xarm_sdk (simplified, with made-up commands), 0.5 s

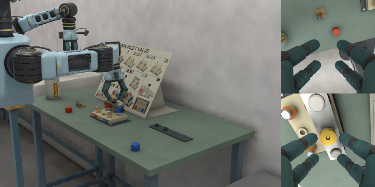R 512 48 872, -2 -9 -100, 98 -19 0, 30, tips 19 -23 131, 19 23 131, -19 23 131, -19 -23 131. L 402 284 1033, 0 0 -100, -17 -99 0, 24, tips 19 20 131, 19 -20 131, -19 -19 131, -19 19 131. Base. Camera -226 -1439 1354, 49 83 -27, 86 -51 -1
right.set_servo_cartesian([512.1, 47.9, 871.7, -179.9, 5.1, 78.9])
right.set_gripper_position(227)
right.move_thumb(18.7, -22.7, 131.3)
right.move_index(18.6, 23.3, 130.6)
right.move_middle(-18.6, 22.6, 130.9)
right.move_ring(-18.6, -22.8, 131.3)
left.set_servo_cartesian([401.5, 284.0, 1033.1, 179.9, -0.1, -9.8])
left.set_gripper_position(180)
left.move_thumb(18.6, 19.9, 131.0)
left.move_index(18.6, -20.0, 131.2)
left.move_middle(-18.6, -19.5, 131.2)
left.move_ring(-18.6, 19.2, 131.3)
base.move(0.0, 0.0, 0.0)

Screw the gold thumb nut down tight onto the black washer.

right.set_servo_cartesian([529.0, 53.1, 869.8, -179.7, 5.1, 136.1])
right.move_index(18.6, 23.2, 130.6)
right.move_middle(-18.6, 22.6, 130.7)
right.move_ring(-18.6, -22.9, 131.3)
left.set_servo_cartesian([401.6, 284.1, 1033.0, 179.9, -0.1, -9.8])
left.set_gripper_position(182)
left.move_thumb(18.6, 20.0, 131.8)
left.move_middle(-18.6, -19.1, 131.4)
left.move_ring(-18.6, 19.5, 131.3)
base.move(0.1, 0.0, 0.0)
